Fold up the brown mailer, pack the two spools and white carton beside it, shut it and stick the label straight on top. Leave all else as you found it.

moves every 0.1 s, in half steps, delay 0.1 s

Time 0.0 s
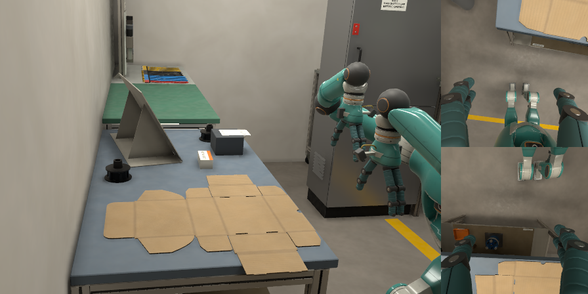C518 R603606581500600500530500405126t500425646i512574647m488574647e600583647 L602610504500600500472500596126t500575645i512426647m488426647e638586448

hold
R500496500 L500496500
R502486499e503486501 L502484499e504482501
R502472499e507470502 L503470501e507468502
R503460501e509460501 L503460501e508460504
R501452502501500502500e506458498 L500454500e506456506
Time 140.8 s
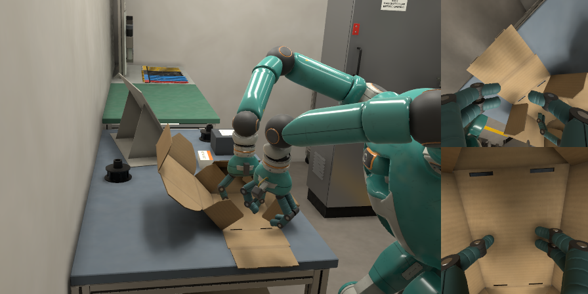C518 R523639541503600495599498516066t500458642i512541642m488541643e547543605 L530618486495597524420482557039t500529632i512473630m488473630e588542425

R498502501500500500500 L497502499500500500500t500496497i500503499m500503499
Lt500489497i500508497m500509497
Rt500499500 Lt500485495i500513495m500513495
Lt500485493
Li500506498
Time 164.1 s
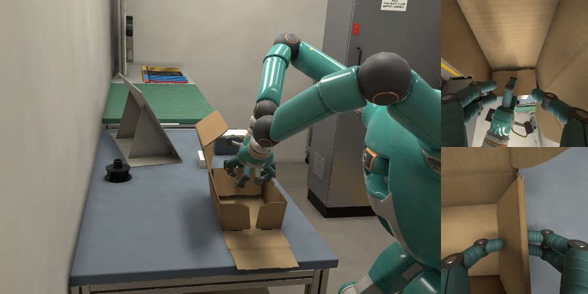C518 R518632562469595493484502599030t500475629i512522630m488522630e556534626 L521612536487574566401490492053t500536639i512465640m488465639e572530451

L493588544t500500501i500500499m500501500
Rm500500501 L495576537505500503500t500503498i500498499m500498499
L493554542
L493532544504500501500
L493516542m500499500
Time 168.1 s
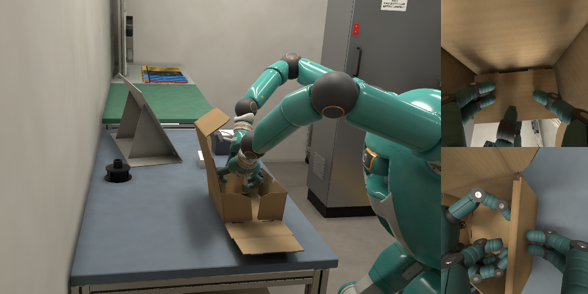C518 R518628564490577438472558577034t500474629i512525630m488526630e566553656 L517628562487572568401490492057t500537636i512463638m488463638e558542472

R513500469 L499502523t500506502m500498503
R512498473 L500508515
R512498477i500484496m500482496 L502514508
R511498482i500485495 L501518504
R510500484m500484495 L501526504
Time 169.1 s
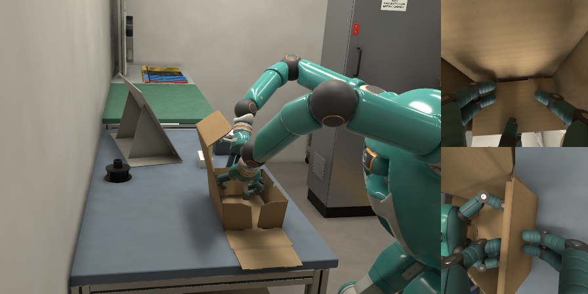C518 R518629564490576436471559575028t500474629i512519630m488520630e566555657 L517632559487571569401489492060t500540636i512463638m488463638e557546468

Ri500496497m500492496 Lt500500501
R500500500500500500500i500496498m500493497 L500500500500500500500
Ri500497498m500493497 Lt500500501
Ri500500501m500495498 Lt500499500m500497501
Ri500506502m500498499
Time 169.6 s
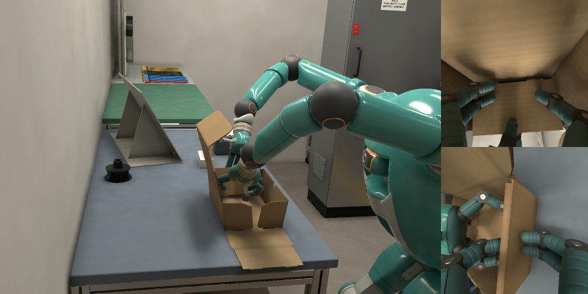C518 R518629564490576436471559575026t500474629i512517628m488518628e566555657 L517632559487571569401489493061t500540637i512463638m488462640e557547468

Ri500507503m500500499
Ri500506502m500501500 Lt500499500m500497500
R505500490501500497500m500502501 L501506508
R510498480501500496500m500502501 L500512519498498501500m500498499
R512500477m500502502 L500512525
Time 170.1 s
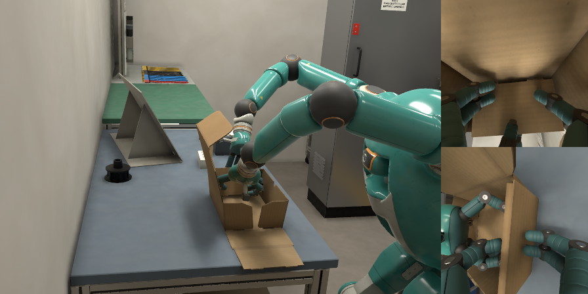C518 R518628564490576436471559575030t500474629i512523630m488520628e566555657 L517632559487571569401489492060t500539637i512463638m488462640e557547468

R512504477 L502508525498498501500t500500501
R509510476m500497502 L500506527
R509512476499498496500m500496503 L501502529t500500502m500500502
R511514475i500496500m500495503 L499498530
R510516474i500495501m500494504 L500496534m500501503
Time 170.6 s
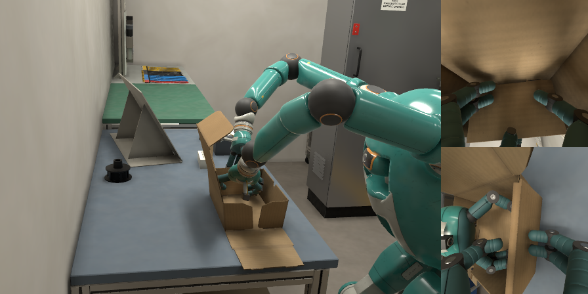C518 R518627562491577437472558576037t500474629i512528630m488528628e565554655 L516633561485572568401488491060t500539636i512463638m488460637e557546471

R510518472i500494501m500493504 L501492535t500500503m500502503
R512518471 L499490536
Ri500492502m500491504 L500488538m500503503
R511514469i500491502m500489503 L499488536t500501503
Ri500489501m500486501 Lm500504502
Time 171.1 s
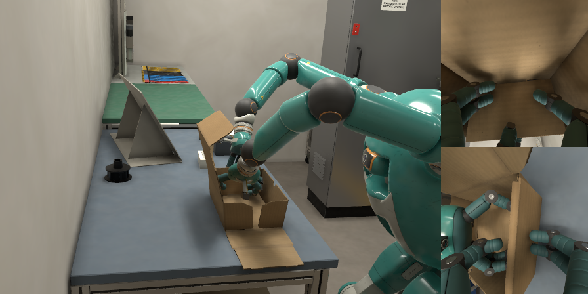C518 R518629562491578438472557577040t500474629i512530630m488532631e565554655 L516633561485573567401488491059t500538637i512463638m488459638e557545472

Ri500487500m500483499 Lt500502502m500505502
Ri500485499m500481498 Lt500503502m500505502
Ri500484499m500480498
Ri500483499m500479497 Lm500506502
Ri500483498m500478496 Lt500503502
Ri500482498m500478495 Lm500506502
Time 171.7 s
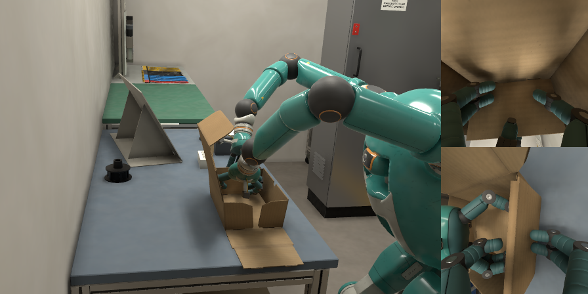C518 R518629563491579439473557578040t500474629i512530631m488532633e564553655 L517633562485573567401488491059t500538637i512463638m488460638e557545473

Rm500477494
Ri500482497 Lt500504501m500507501
Ri500482497m500477493
Ri500481497m500476492 Lm500507501
Lm500507501
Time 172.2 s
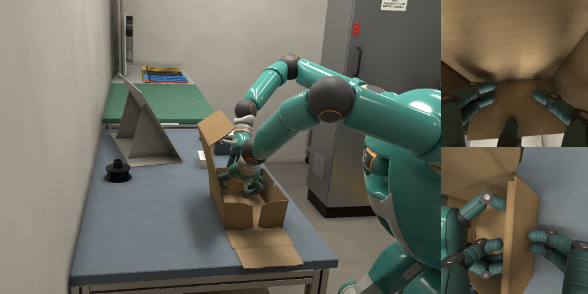C518 R518630563491579439473557577037t500474629i512528631m488529633e564554655 L517633562486573567401489491059t500538637i512463638m488461638e557545473

R500500500500500500500m500476491 L500500500500500500500
Ri500482497 Lt500503502m500507501
Rm500482491
Ri500494497m500490494
Ri500497498m500493496 Lt500500501
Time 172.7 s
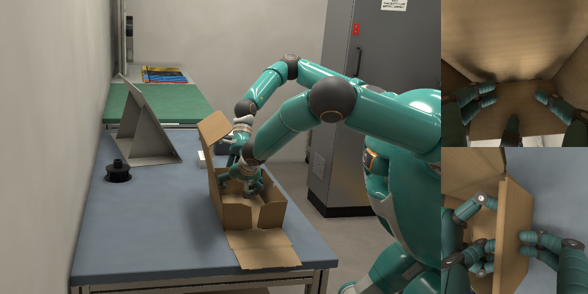C518 R517630564490579440472556578023t500474629i512515630m488514628e565554655 L517633561486573567401489492060t500541638i512463638m488464639e557545471

Ri500499498m500496497 Lm500504500
Ri500501499m500498498 Lm500503500
Ri500503499m500499499 Lt500499500
Ri500503499m500499500
Ri500503500m500500501 Lm500502500
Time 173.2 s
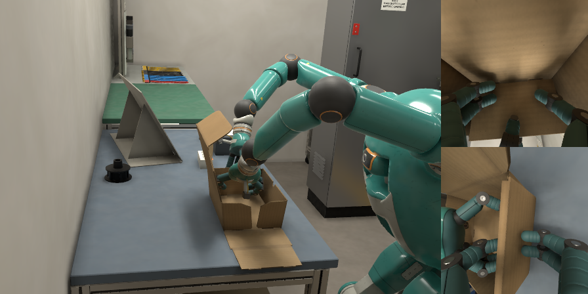C518 R518630564490579439472557577026t500474629i512518629m488518627e565554655 L517633561486573567401489491060t500541638i512463638m488464639e557545472

Ri500504500m500500501 Lt500498500
Ri500505501m500501501
Ri500504501m500501502 Lt500498499m500501499
R506498494493498498500t500498500i500505501m500503502 Lt500499501i500498502m500499502
R510486493479494498500m500504503 L501500504499500498500m500498502
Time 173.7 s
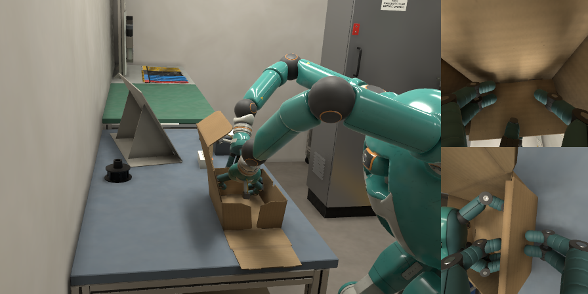C518 R518629563491578438472557577031t500474629i512524630m488522628e565554655 L517633561486573567401489491059t500539638i512463638m488464638e557545472

R513482494470490497500t500496500i500505500m500506502 L501500502t500501503i500497503m500496504
R511482494470490497500i500504500m500504501 L501502502497498497500t500501503m500495504
R507482496472492498500t500495501i500505500m500504500 L500504500495498497500t500502504i500498503m500494506
R505482496473492500500t500496500 L500504500496498499500t500501503i500499503m500493506
R506484498473492500500t500494504i500504504m500502503 L502504499496498499500t500502503i500498504m500492506
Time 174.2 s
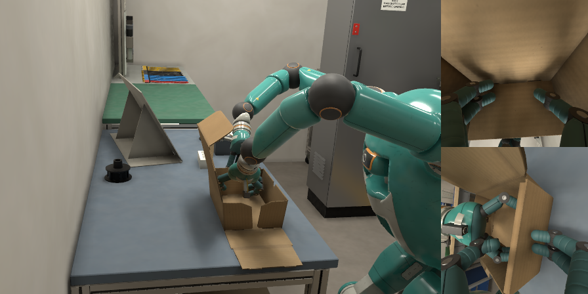C518 R520624563496561421468574558047t500469630i512533630m488535632e569563662 L517633560487575565401490491063t500540642i512459642m488461643e557544473

R506486500475492500500t500496503 L502502499495498497500m500493505
R506486500475490500500t500496505i500504508m500501507 Lt500501503i500499503m500493504
R506488500475490500500i500503507 L501502502497498499500t500501502
R507488502477492499500t500496506i500503508m500500508 Li500500501m500496501
R507488502479492500500t500496505i500503506m500499506 Lt500498500i500503500m500498499
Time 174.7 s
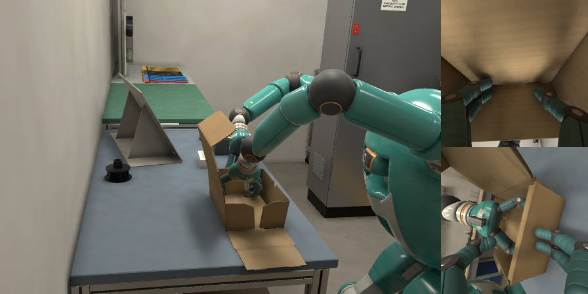C518 R520619565501542409464585538061t500463635i512540639m488542639e572571666 L517633560487577563401491490070t500542645i512456646m488453649e558542475

R507488502481492500500t500494507i500504508m500500508 Lt500490499i500510499m500507498
R506490500482492497500 Lt500479496i500517498m500515497
R504492499486494496500t500497504i500502506m500497506 Lt500476494i500519497m500519497
R505494496t500499503i500500504m500495504 Lt500487497i500510499m500514498
R507498496t500499502i500498501m500492503 Lt500503501i500499501m500504500
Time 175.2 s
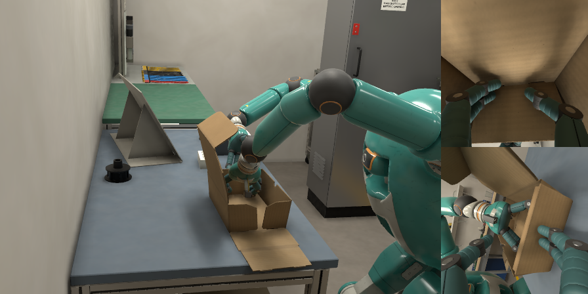C518 R521616567505529404463589525075t500456644i512547648m488549648e574576667 L518634560488577563401492491036t500522641i512473644m488463646e558542475

Ri500497497m500491501 Lt500513504i500491502m500498501
Rm500489500 Lt500515504i500489502m500494501
Rm500489499 Lt500515503i500491501m500493500
Ri500500499m500488498 Lt500512502i500493500m500493500
Rm500488498 Lt500511501i500493500m500494500
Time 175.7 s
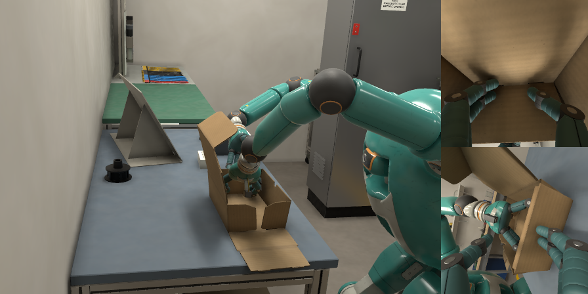C518 R521616567506529404463589525073t500455645i512544646m488547649e574576667 L517633560487577563401492490051t500531644i512466646m488460647e558542475

Rm500489498 Lt500509501m500495500
R504498492497496499500m500490498 L499500503500498500500t500508501i500494501
R499498490497488499500e477502482 L497500505500490500500m500497500
R496500487499484498500e474504479 L496500508500486500500m500497500
R499500484 L497498509t500504500i500495500m500501500
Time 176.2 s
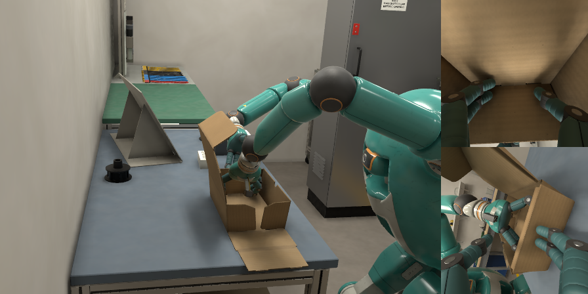C518 R521616567510529405462589523071t500455645i512544646m488543646e572576666 L517633560485577562401492486066t500542645i512461646m488455646e558541476

R505500484 L498496513i500494500
R507502483m500494500 L499496515503498501500i500494500
R509502482496496499500 L497494518t500503500i500493500m500501500
R508504481 L497494518
R510504478m500495502 L497494518t500503500m500501500
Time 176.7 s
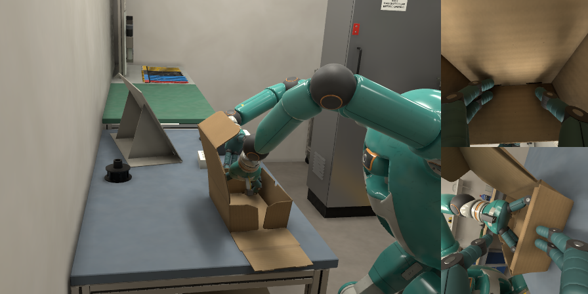C518 R520616566512531406460589524070t500455645i512543646m488542644e571576665 L517633560483577561402492484069t500543645i512458646m488456646e559540478

Rm500496502 L497494518t500503500i500494501
Lt500503500m500501500
Rm500497503 Lt500504500i500493501
hold
Rm500498504
hold
Lt500504500i500493500
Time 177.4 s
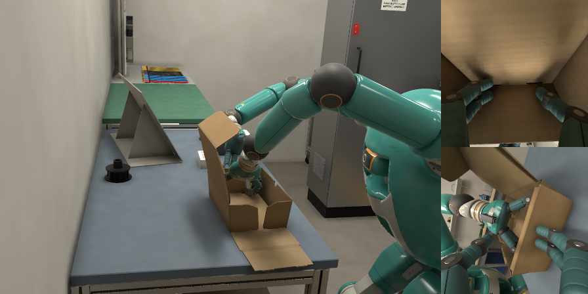C518 R520616566512531406460588525071t500455645i512544646m488542645e570576664 L517633560484578561402492483070t500544645i512457646m488457646e559539478

R510502478m500498503 L497498518
L497504518
R512500477m500497502 L495506518m500500501
L498508520
R510502478 L498512520t500504501
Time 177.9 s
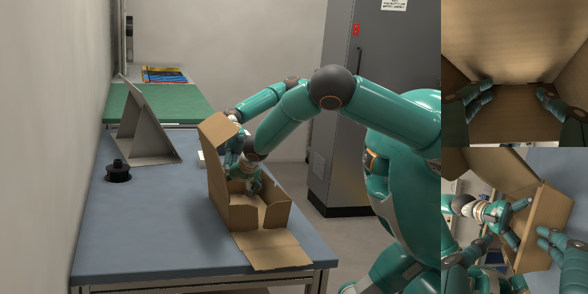C518 R520616566512532406460588525073t500455645i512545646m488547647e571575665 L516634560484577561402492483071t500544645i512456646m488457646e558540478

R510502478m500493501 L497516518
Ri500498500m500492501 L497520518i500493501
Rm500491501 L498522520
R508504479i500497500m500490501 Li500494502m500500502
Ri500496501m500489501 L498522520499500503500
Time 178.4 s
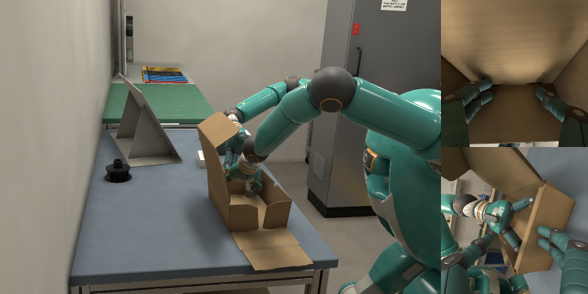C518 R520615566511532406460588525074t500455645i512546646m488548646e571575665 L516634560484577562402493483071t500544645i512456645m488456646e558541477

Rm500488501
Ri500496501m500488501
Ri500495501m500487501 Lt500505501
hold
R508502479m500486500 L500522519
R507502483m500486500 L499522517
R506502486i500495501m500485500 L500522513i500493502
R505500490 L499522511t500504500
R504500494t500501500i500498500m500495500 L501522508m500499501
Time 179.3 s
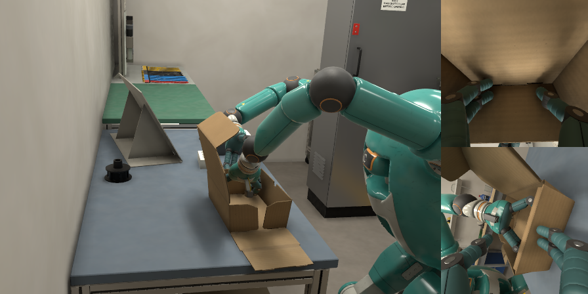C518 R520616567511532406460588525073t500455645i512544646m488546647e571576665 L516634560484577562402493483071t500545646i512457646m488457646e558541477

R503500497t500506500i500495500m500495500
R502500499497498497500t500513499i500490499m500491500
R500500500503500495500t500522496i500483497m500483498
R499498498508502493500t500519495i500483497m500483498
R501496496510502493500t500519493i500483495m500481497 Lt500502499
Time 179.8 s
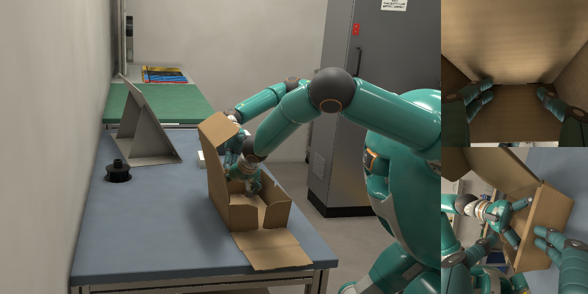C518 R520616567512531406461589524054t500467644i512537646m488540647e571576665 L516634560484577562402494483072t500546645i512457646m488457647e558541477

R501496496511502494500t500506495i500492496m500489498 L502522506
R501496496511502494500t500506496i500493496m500488498 Lm500499500
R502496493513502494500t500497499i500500498m500495498 Lt500501500
R502498493515502495500t500501498i500498498m500493497 Lt500499500
R504496494518504496500t500497500i500502500m500497499 Lm500499500
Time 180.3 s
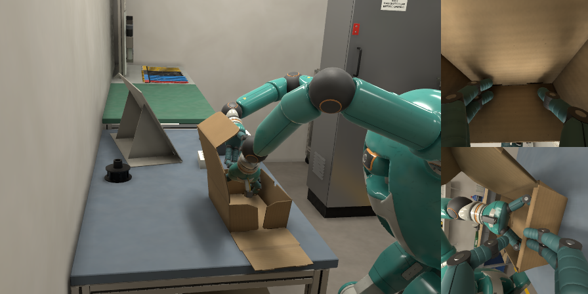C518 R519615567511541409466587535025t500483637i512522640m488527644e571571664 L516634560484577562402493483074t500547645i512456646m488457646e558541477

R504496494520504496500t500502498i500499499m500494498
R504496494520504496500t500498500i500502500m500499499 Lt500499500m500499500
R504498494520504498500t500495501i500504500m500501500e495468491 Lt500498500e495508512
R503498497520504498500t500491502i500507501m500505500
R501496497520504498500t500493502i500505501m500505501 Lt500497501
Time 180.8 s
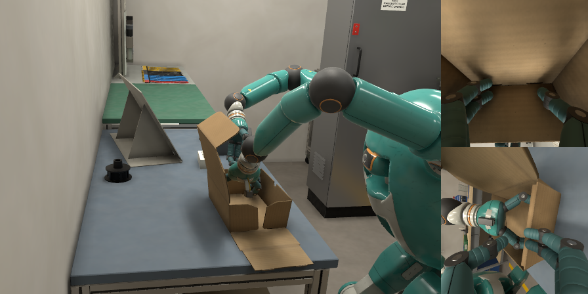C518 R521614566509556418469580552026t500481636i512523639m488525642e570564663 L516634560484577562402493483074t500547645i512456646m488456646e558541477

R503498497522504497500t500484501i500508493m500509493
R503500497523504499500t500493495i500500491m500501488
R505502496523502499500t500497492i500498492
R504504494525502498500t500503492i500494496m500494493
R504506494527502498500t500503496i500490499m500493498
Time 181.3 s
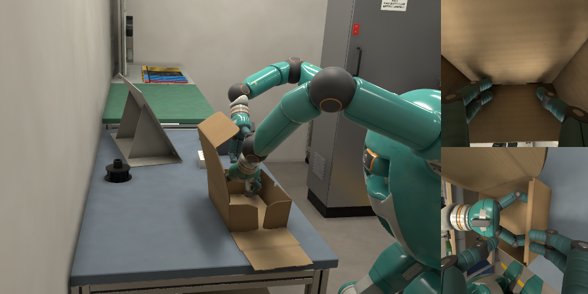C518 R522613565507572431472568568043t500468634i512528632m488529633e568557659 L516633560484577562402493483072t500545645i512456646m488456646e558541477

R504506494527502498500t500502498i500487499m500487499
R504508494525502498500t500505500i500488500m500488500 Li500495501
R504506494525504500500t500509500i500495500m500488500e483470468
R504508494527504500500t500505500i500495500m500495500 Lm500501500
R503512495530502501500t500504500i500495500m500495500
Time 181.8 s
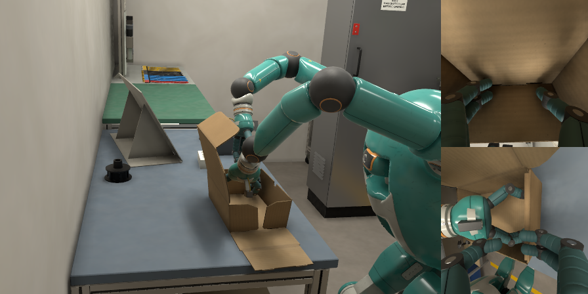C518 R524615563507586450475550583023t500475630i512514631m488515631e563550652 L516634560484577562402493483072t500545645i512456646m488456646e558541477

R499512496526500502500t500503500i500495500m500495500 Lt500499499
R497506499t500505500i500495500m500495500
Rt500506500i500495500m500495500
Rt500506500i500495500m500495500 Li500495502
Rt500506500m500496500 L502522506
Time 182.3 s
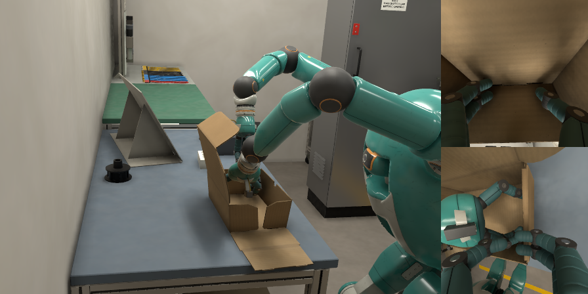C518 R524617562506594465475535590009t500482630i512508631m488508631e560547645 L516634560484577562402493483070t500544645i512456646m488456646e558541477

Rt500506500
Rt500506500
R499502503t500505500 Lt500501501
Rt500505500
R499500503t500502499i500498499m500498499
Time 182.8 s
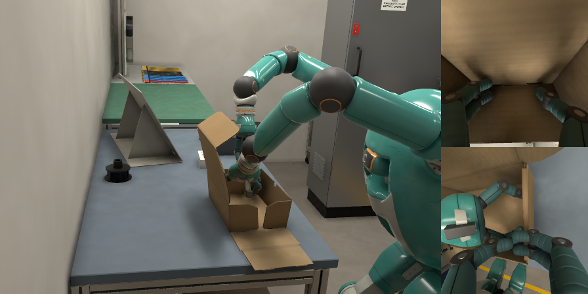C518 R524617563506594465475535590000t500490630i512504631m488505631e560547646 L516634561484577562402493483071t500544645i512456646m488456646e558541477

Rt500506496i500495497m500494497
Rt500511492i500490494m500490494
Rt500514489i500488492m500488492
R496510506502502499500t500508495i500494496m500494496
R492520509t500502499i500499499m500499499 L502520506t500502500
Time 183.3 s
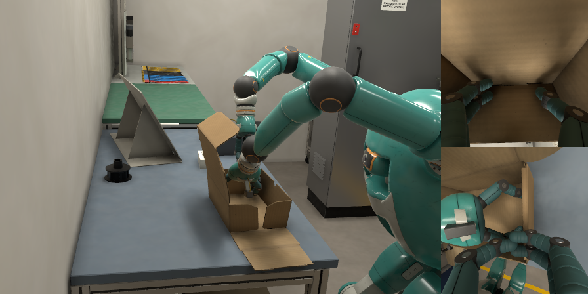C518 R524617563506594465475535590000t500496627i512501629m488501629e560547646 L516634560484577562402493483070t500544645i512456646m488456646e558541477

R492522507t500498501i500502501m500502501
R495520504t500497501i500503501m500503501
R498516501
R498518501i500501501 L501520508
R499522503m500502502 Li500494502
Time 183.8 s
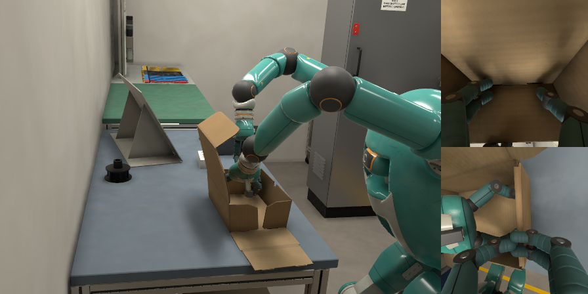C518 R523621564505594466476534591000t500494628i512502629m488502628e559548646 L516634561484577562402493483071t500545645i512457646m488457646e558541478

R498524501 Lm500499501
R498526501 L499520511
R498528501
hold
R500528500 Li500493502
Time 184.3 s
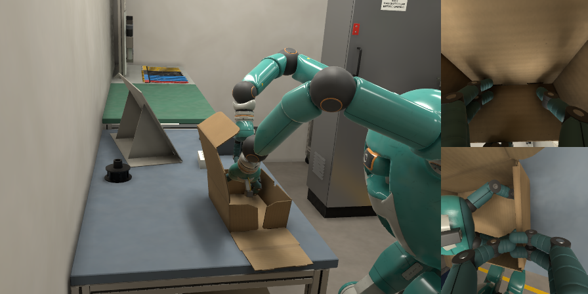C518 R523621564505594466476534591000t500493627i512501627m488500626e559549646 L516634561484577562402493483071t500545645i512457646m488457646e558541478

Lt500500499
Rm500504504
Lm500498500
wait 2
Lt500500501
R498528501
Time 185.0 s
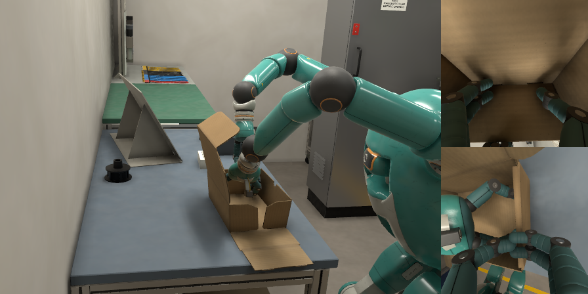C518 R523621564505594466476534591000t500493627i512501627m488500626e559549646 L516633561484577562402493484071t500545644i512457646m488456646e558541478

Ri500503503
R498532501 Li500493501
R498534501t500499501
R500536500
R500536500
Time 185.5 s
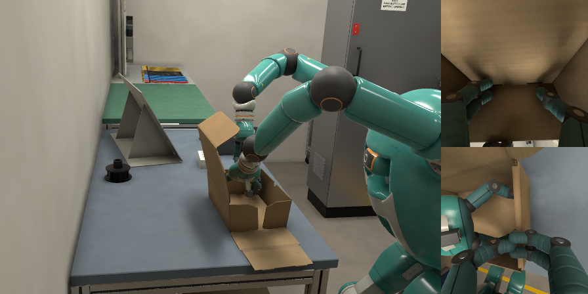C518 R523622564505594466476534591000t500493627i512501627m488500625e559549646 L516633561484577562402493483071t500545645i512456646m488456646e558541478

R500536500m500505505 Lm500499500
R500538500t500500503
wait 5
Rm500506505 L501516508
Rt500499502 L502512506
L501508502i500492501
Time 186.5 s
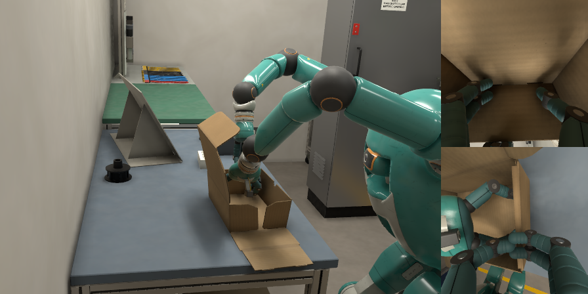C518 R523622564505594466476534591000t500492626i512500626m488500625e559549646 L516633561484577562402493483071t500545645i512457646m488456646e558541478

Rt500499503 L502504499
L503500495
L500500494
L498500494i500499500m500501500
L496500495i500505499
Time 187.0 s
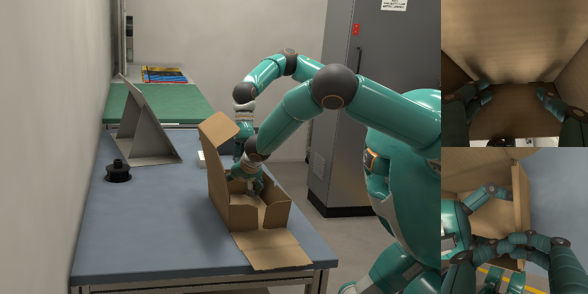C518 R523622564504594466476535591000t500492625i512500625m488499624e559549646 L517633560483577562402492483075t500545645i512450647m488456646e559540477

L495500497i500506499
R500536500 Li500506499
Rt500499503
Rm500507506
hold
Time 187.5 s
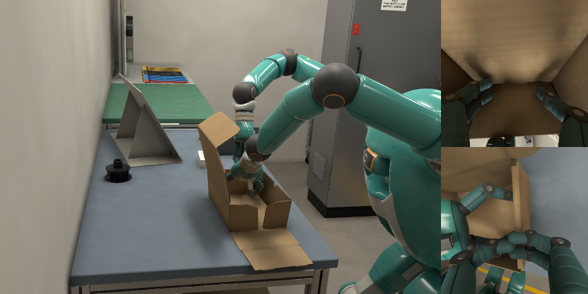C518 R523622564505594466476534591000t500492625i512500625m488499624e559549646 L517632559482577562402491483072t500545645i512456646m488456646e559539477

hold
hold
hold
L496504499
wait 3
Rt500498503 L496498501
L495492504
L494490506
L494492508
Ri500505505 L495498510
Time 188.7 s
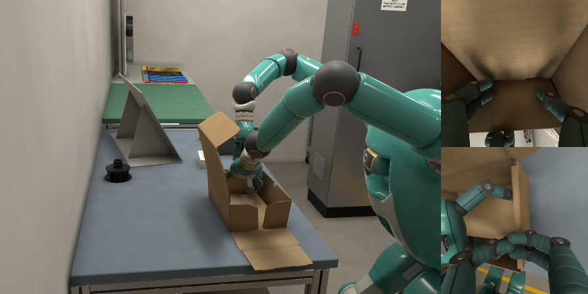C518 R523622564505594466476534591000t500491625i512500625m488499624e559549646 L517630560482577562402491483072t500545645i512456646m488456646e559538477

Rm500508506 L494502513
L492506515
L493510517
R500538500i500504505 L493514519
R500540500 L493520519
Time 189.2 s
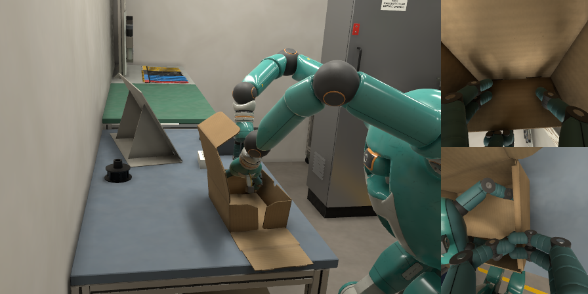C518 R523622564504594466476534591000t500492625i512500625m488500624e559549646 L517630561482577562402491483071t500544645i512456646m488455645e559538478

R500544500 L493522519
R500546500 L493520519
R500548500 L493516519m500502502
L493516519m500503502
R500544500
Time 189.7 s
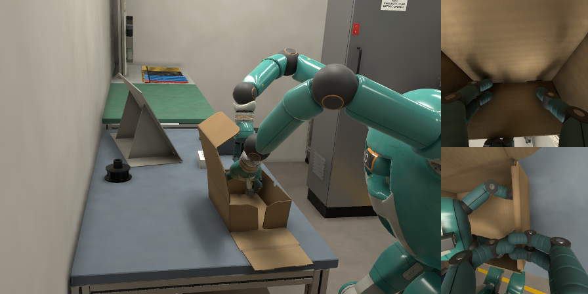C518 R523622564504594466476534591000t500491624i512500625m488499623e559549646 L517633561482577562402491483072t500545645i512456646m488455645e558540478

R492504502499500498500t500498504i500505505 L492504502
Rt500496505i500507506m500511507 L492502502m500503502
R496508501498500501500t500495503i500509504m500511505
Ri500509503m500510504
Rm500509505
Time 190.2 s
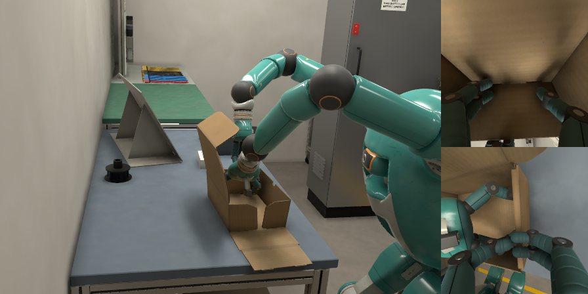C518 R522621564504594465476534591000t500487629i512504628m488505626e559549646 L516633561483577562402491483071t500545645i512456646m488457647e558540478

Rt500503501i500501503m500503505 L501502502m500501500
R503510501501498497500i500499503 L504504501m500500499
R502508499t500504500m500501504 L508506498
R504506499501498497500t500504500i500499502m500500504 L507508496
R504504499t500504500m500500503 L503510495m500498499
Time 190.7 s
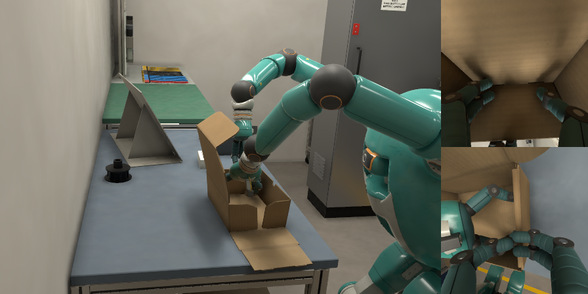C518 R522621564505594466476534591000t500490630i512505629m488505628e559549646 L517633561482577562402491483070t500545645i512456646m488458647e558540478

R501500497t500503498i500499500m500501501 L501512496
R501494497t500508494i500494497m500496498 L501514496
R501488497t500514490i500489493m500490494 Lm500499500
R500486500t500514490i500488492m500488493 L501514496i500499501
R498490501t500509494i500492495m500492496
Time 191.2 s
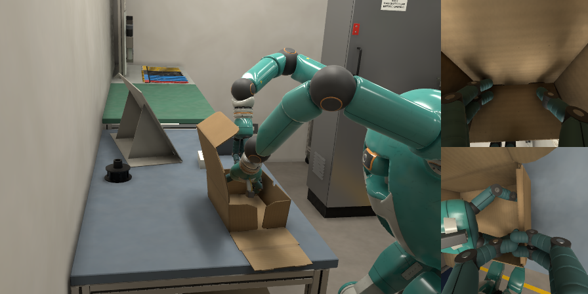C518 R523619564506594466475534591000t500497626i512502628m488502628e559548646 L517634560483576562402492482071t500545645i512457645m488457646e558540477

R498494501t500504498i500496498m500496499
Rt500501500i500499500m500500501
Rt500497502i500502502m500503502
Rt500497501i500502501
Li500499502m500499501
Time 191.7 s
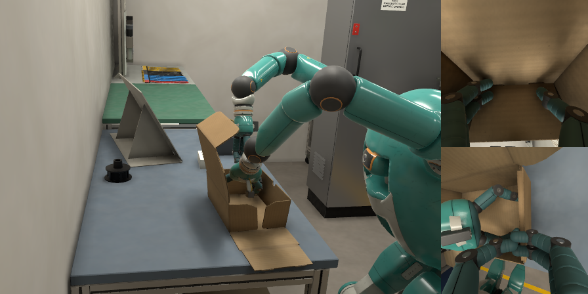C518 R523618564506594466475534591000t500496628i512502629m488503629e560548646 L517634560483576562402492482071t500545645i512457646m488457646e558541477

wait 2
R499500498
Li500498501m500499500
Rm500499500
Rt500501500i500499500
hold
Li500498500m500499499
R502504499496500499500
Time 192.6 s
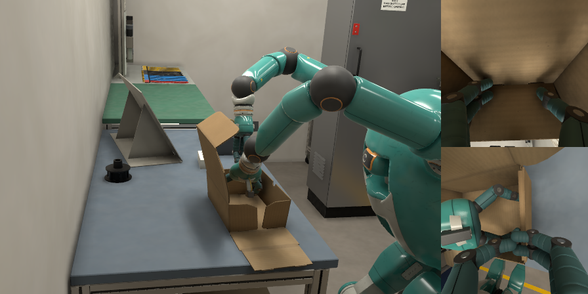C518 R523617564506594466475534591000t500494628i512503630m488504630e560548646 L517633560483576562402493482071t500545645i512457647m488456647e558540477

R508510499489500497500
R508514499484500495500t500501500
R504516499482500495500
R500516500486500496500 L503514497499500503500
R498514501493500498500 L503512497501500504500m500500501
